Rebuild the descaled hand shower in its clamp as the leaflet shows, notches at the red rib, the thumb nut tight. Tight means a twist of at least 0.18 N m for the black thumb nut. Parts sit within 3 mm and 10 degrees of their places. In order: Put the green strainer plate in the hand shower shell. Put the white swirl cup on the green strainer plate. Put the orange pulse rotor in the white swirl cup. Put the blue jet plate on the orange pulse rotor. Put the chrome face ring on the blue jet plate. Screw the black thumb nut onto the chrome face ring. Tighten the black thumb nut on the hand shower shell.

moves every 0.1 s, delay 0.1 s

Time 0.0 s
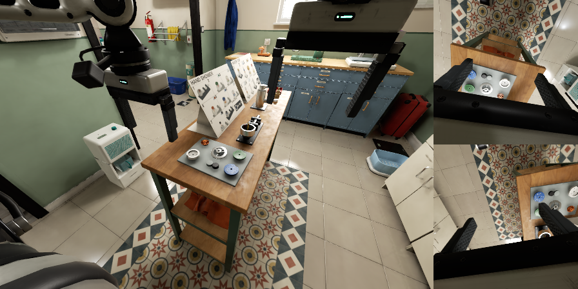C538 R539526312500600500409500542110e583483256 L464546324500600500409500542110e400490291 E525538

hold
B501500503
B502500511
B504500522
L499500500 B507500533
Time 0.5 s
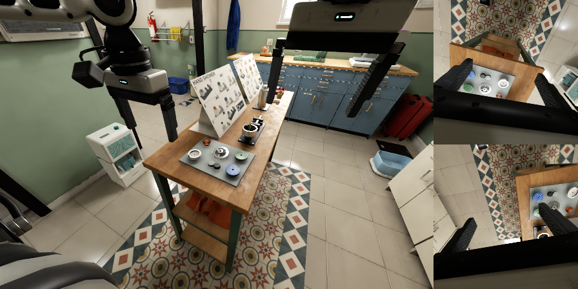C538 R539526312500600500409500542110e584483256 L464546324500600500409500542110e401490291 E525538

B510500544
R499500501 B511501553
B512501561
B514501568
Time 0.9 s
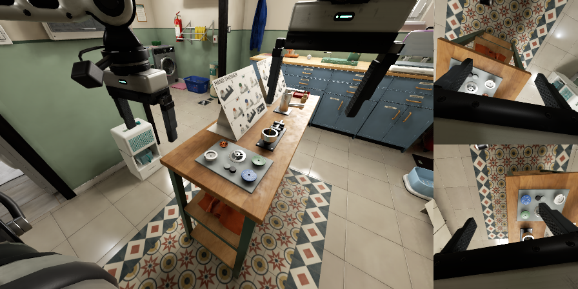C538 R539526312500600500409500542110e583483257 L464546324500600500409500542110e400490291 E525538

L499500500 B516501574
B516501577
B516501580
B516501580
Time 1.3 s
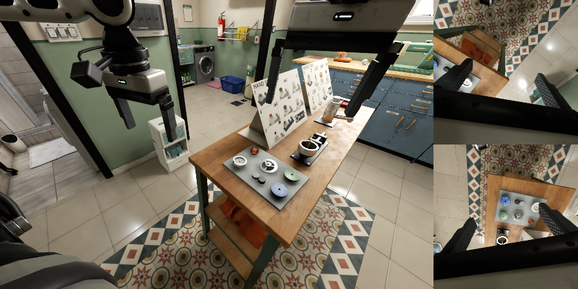C538 R539526312500600500409500542110e584483253 L464546324500600500409500542110e402491293 E525538

B517501579
B516501577
B515501573
B514501567
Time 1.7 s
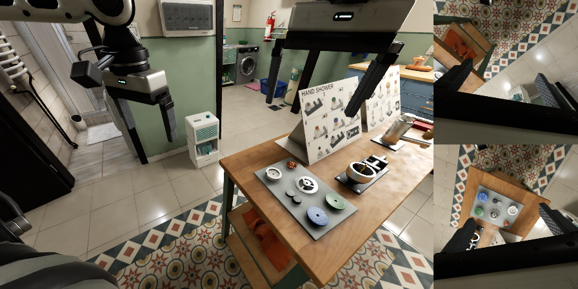C538 R539526312500600500409500542110e583483257 L464546324500600500409500542110e400491290 E525538

B512501560
B510501551
B509500542
B507500532
